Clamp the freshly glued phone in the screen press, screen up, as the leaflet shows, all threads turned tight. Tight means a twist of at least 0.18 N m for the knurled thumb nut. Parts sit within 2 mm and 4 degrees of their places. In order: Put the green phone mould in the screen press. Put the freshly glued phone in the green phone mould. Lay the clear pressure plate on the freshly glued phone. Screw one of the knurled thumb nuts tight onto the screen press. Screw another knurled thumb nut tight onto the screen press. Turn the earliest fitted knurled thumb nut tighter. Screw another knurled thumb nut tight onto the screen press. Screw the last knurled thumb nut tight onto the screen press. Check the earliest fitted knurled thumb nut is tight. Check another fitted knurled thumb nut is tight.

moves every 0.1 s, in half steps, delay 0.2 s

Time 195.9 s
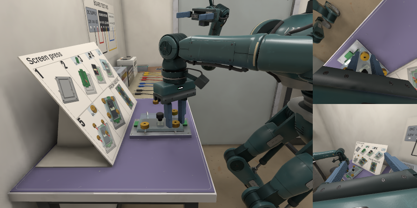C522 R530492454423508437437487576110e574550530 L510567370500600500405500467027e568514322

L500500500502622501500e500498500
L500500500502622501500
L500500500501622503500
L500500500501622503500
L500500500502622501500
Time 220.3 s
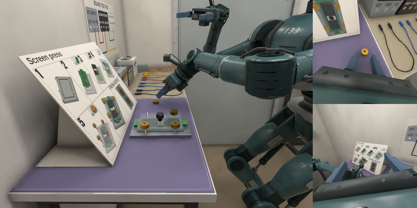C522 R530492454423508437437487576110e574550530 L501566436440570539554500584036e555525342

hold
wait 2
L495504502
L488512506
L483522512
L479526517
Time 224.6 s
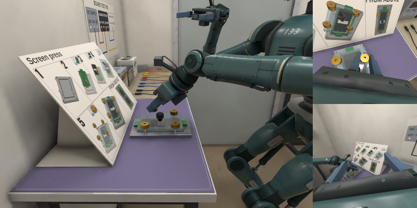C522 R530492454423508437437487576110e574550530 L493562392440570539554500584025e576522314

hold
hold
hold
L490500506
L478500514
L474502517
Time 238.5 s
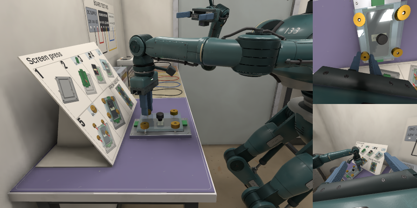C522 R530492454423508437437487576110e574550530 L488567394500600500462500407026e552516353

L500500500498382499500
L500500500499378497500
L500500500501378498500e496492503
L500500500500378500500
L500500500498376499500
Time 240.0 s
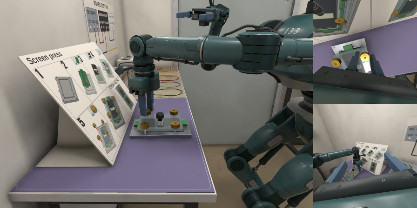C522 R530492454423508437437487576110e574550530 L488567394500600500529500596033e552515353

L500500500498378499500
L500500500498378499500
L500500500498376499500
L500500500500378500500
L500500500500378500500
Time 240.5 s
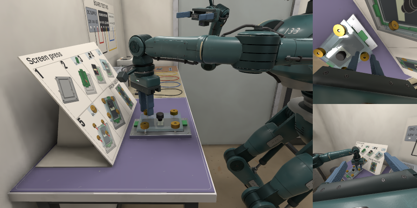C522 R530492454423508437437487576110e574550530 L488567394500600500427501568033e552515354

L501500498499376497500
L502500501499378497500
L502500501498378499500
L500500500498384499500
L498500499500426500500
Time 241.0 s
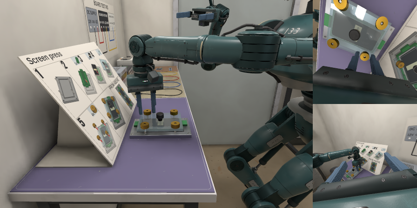C522 R530492454423508437437487576110e574550530 L488567394500600500407500464033e552514353

L500500500500472500500
L500500500
hold
L500500500500510500487
L500500500500550500500
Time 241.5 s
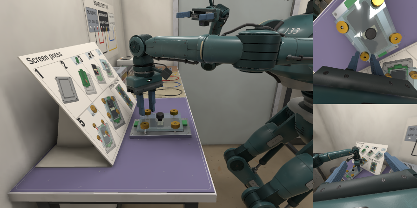C522 R530492454423508437437487576110e574550530 L488567394500600500424500436033e552514353

L500498500502594501500
L500498500502618501500
L500498500502622501500
L500498500501624503494
L498500499501624503500
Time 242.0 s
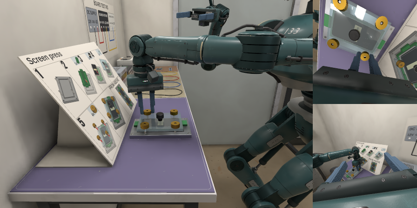C522 R530492454423508437437487576110e574550530 L488567394501600500400501509025e552515353

L498500499501624503500
L498500499502622501500
L498500499502622501500
L498500499501622503500
L498500499501624503500
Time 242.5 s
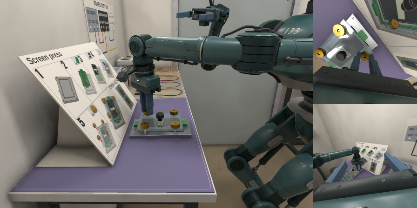C522 R530492454423508437437487576110e574550530 L488567394501600500465501594025e552515354

L498500499502622501500
L497500501502622501500
L497500501504624502500
L497500501504624502500
L497500501502622501500
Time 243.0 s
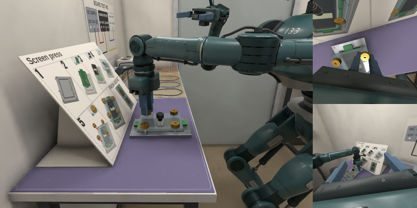C522 R530492454423508437437487576110e574550530 L488567394500600499569500573025e552516353

L497500501502622501500
L499500502502622501500e500492500
L499500502504622502500
L499500502504624502500
L499500502502624501500
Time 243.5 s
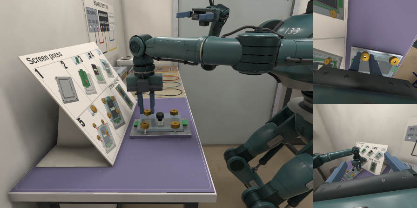C522 R530492454423508437437487576110e574550530 L488567394500600500595500470025e552515353

L499500502501622503500
L499500502501622503500
L500500500502624501500
L500500500502624501500
L500500500502616501500
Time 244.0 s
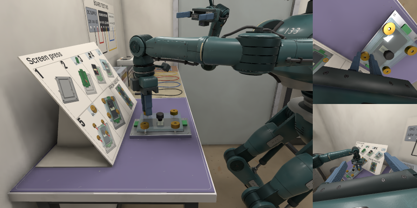C522 R530492454423508437437487576110e574550530 L488567394500600500503500400025e552515353

L500500500502572501500
L500500500500528500500
hold
hold
L500500500500450500510
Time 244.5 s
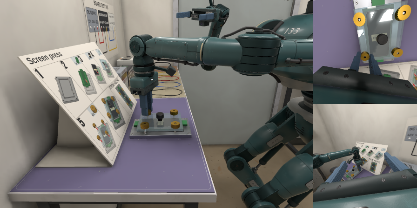C522 R530492454423508437437487576110e574550530 L488567394500600500460500408025e552516353

L500500500500400500508
L500500500501378498500
L500500500499378497500
L500500500498376499500
L500500500498376499500
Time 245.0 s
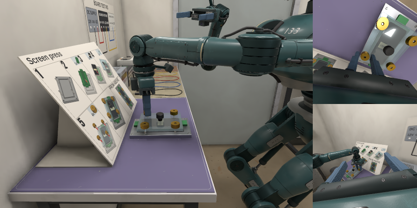C522 R530492454423508437437487576110e574550530 L488567394500600500548500412033e552516353

L500500500500378500500
L500500500500378500500
L500500500498378499500
L500500500499378497500
L500500500500376500500
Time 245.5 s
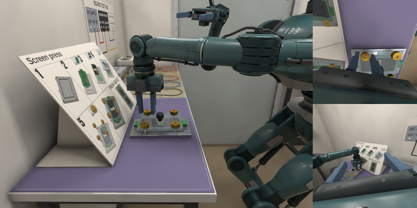C522 R530492454423508437437487576110e574550530 L488567394500600500600500493033e552516353

L500500500500376500500
L500500500498378499500
L500500500499378497500
L500500500498378499500
L500500500498376499500e503492499
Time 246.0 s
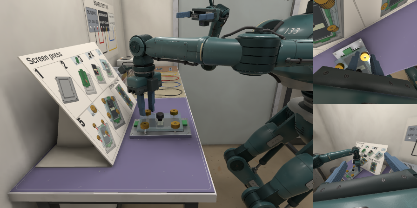C522 R530492454423508437437487576110e574550530 L488567394500600500540500592033e552516353

L500500500498376499500
L500500500500378500500
L500500500500378500500
L500500500499378497500
L500500500499378497500
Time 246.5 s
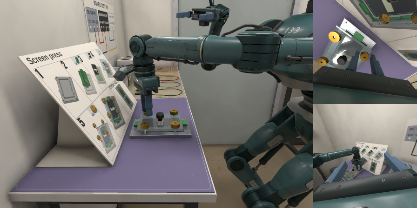C522 R530492454423508437437487576110e574550530 L488567394500600500444500583033e552514353

L500500500498376499500
L500500500498378499500
L500500500498378499500
L500500500498378499500
L500500500500384500500
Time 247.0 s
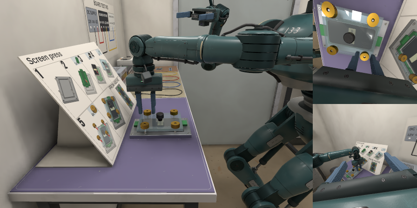C522 R530492454423508437437487576110e574550530 L488567394500600500401500486033e552514353

L500500500500426500500
hold
L500500500500496500500
hold
hold
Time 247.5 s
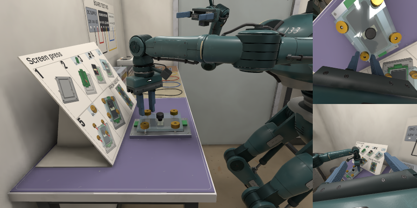C522 R530492454423508437437487576110e574550530 L488567394500600500423500436033e552514353

L500500500500550500487
L500500500500600500500
L500500500502620501500
L500500500502622501500
L498500499502624501500
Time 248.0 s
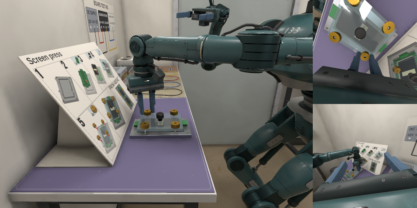C522 R530492454423508437437487576110e574550530 L488567394500600500401500487025e552514353

L498500499499624502494
L498500499501622503500
L498500499501622503500
L498500499502622501500
L498500499502624501500
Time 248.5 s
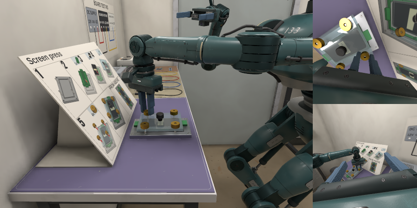C522 R530492454423508437437487576110e574550530 L488567394501600500445501583025e552515353

L498500499501624503500
L497500501503622504500
L497500501502622501500
L497500501502622501500
L497500501502622501500
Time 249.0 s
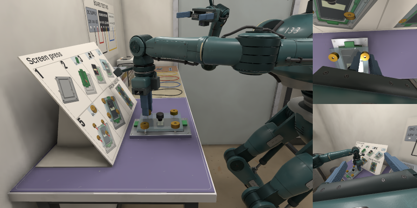C522 R530492454423508437437487576110e574550530 L488567394500600499560500580025e552515353

L497500501504624502500
L497500501504624502500
L499500502502622501500
L499500502501622503500
L499500502501622503500
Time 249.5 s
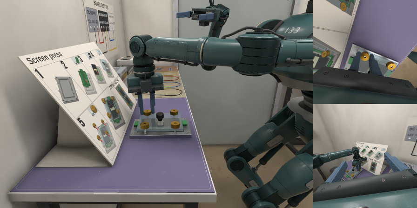C522 R530492454423508437437487576110e574550530 L488567394500600500600500492025e552516353

L499500502502624501500
L499500502502624501500
L499500502502622501500
L500500500502622501500
L500500500502622501500
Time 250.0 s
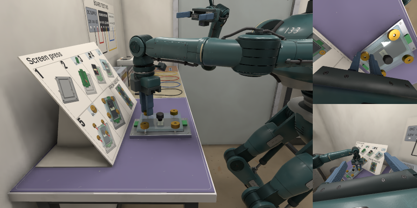C522 R530492454423508437437487576110e574550530 L488567394500600500536500407025e552516353

L500500500502616501500
L500500500502574501500
L500500500500528500500
hold
hold
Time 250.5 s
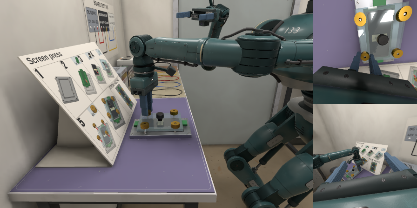C522 R530492454423508437437487576110e574550530 L488567394500600500461500408025e552516353

L500500500500452500510
L500500500500404500508
L500502500498384499500
L500502500498384499500e499492502
L500500500498382499500
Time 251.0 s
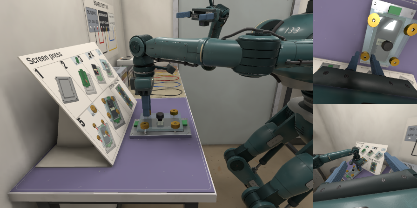C522 R530492454423508437437487576110e574550530 L488567394500600500514500401033e552516353

L500498500500382500500
L500500500500382500500
L500500500500382500500
L500500500499382497500
L500500500499382497500
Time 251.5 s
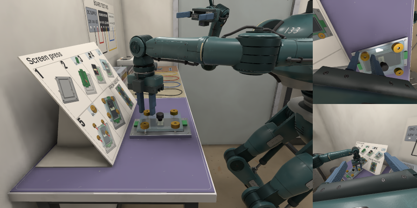C522 R530492454423508437437487576110e574550530 L488567394499600500597500475033e552515353

L500500500498382499500
L500500500500382500500
L500500500500382500500
L500500500498384499500
L500500500498384499500
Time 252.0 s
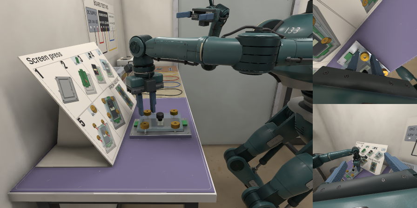C522 R530492454423508437437487576110e574550530 L488567394500600500575500566033e552515353

L500498500498382499500
L500500500498382499500
L500500500498382499500
L500500500500382500500
L500500500500382500500
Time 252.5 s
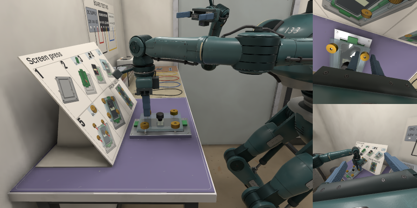C522 R530492454423508437437487576110e574550530 L488567394500600499478501598033e552515353

L500500500498382499500
L500500500499384497500
L500500500501382498500
L500500500500390500500
L500500500498430499500
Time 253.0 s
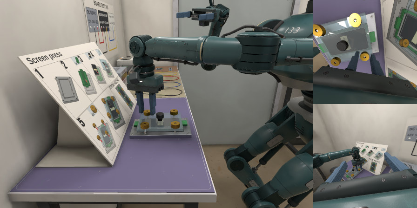C522 R530492454423508437437487576110e574550530 L488567394500600500404500528033e552515353

hold
L500500500500496500500
hold
hold
L500500500500544500481
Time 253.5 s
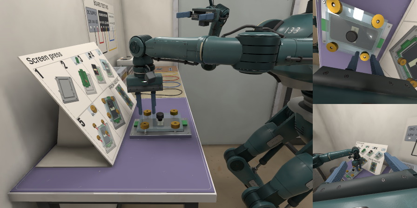C522 R530492454423508437437487576110e574550530 L488567394500600500400500497033e552515353

L500500500500588500500
L500500500502606501500
L500500500502606501500
L500500500502608501500
L500500500501608503500
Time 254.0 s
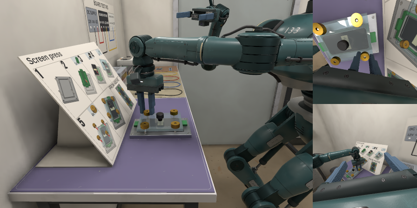C522 R530492454423508437437487576110e574550530 L488567394501600500427501568025e552515353

L500500500501608503500
L500500500502606501500
L500500500502606501500
L500500500502608501500
L500500500502608501500
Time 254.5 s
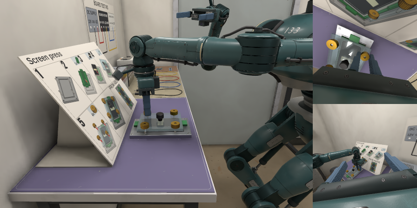C522 R530492454423508437437487576110e574550530 L488567394500600499506501600025e552516353

L500500500502606501500
L500500500502606501500
L500500500502608501500
L500498500502608501500
L500498500502606501500
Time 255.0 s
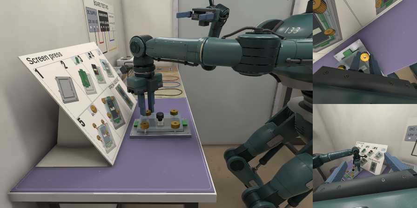C522 R530492454423508437437487576110e574550530 L488568394500600500586501550025e552516353

L498498499500606500500
L498500499500608500500
L499500502502608501500
L500500500502602501500
L500500500501566503500
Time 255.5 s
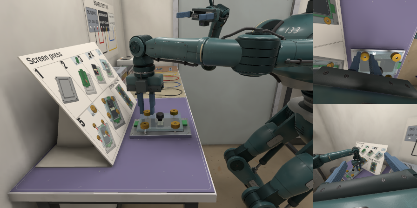C522 R530492454423508437437487576110e574550530 L488567394500600500591500458026e552516353

L500500500500526500500
hold
hold
L500500500500534500500
L500500500499570502500
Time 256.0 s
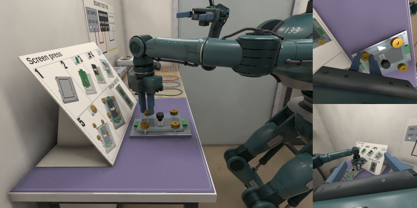C522 R530492454423508437437487576110e574550530 L488567394500600500575500433024e552516353

L499500502501586503500
L500500500502586501500
L500500500500586500500
L500500500500580500500
L500500500500552500500
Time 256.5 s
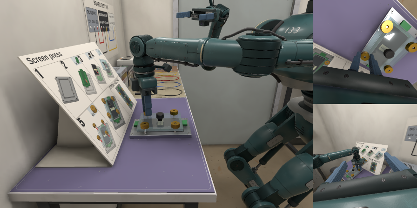C522 R530492454423508437437487576110e574550530 L488567394500600500514500401025e552516353

hold
L500500500500504500500
hold
hold
L500500500500450500510
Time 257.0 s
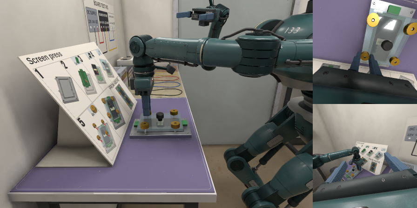C522 R530492454423508437437487576110e574550530 L488567394500600500491500400025e552516353

L500500500500400500508
L500500500500378500500e498494499
L500500500498378499500
L500500500498376499500
L500500500501378498500
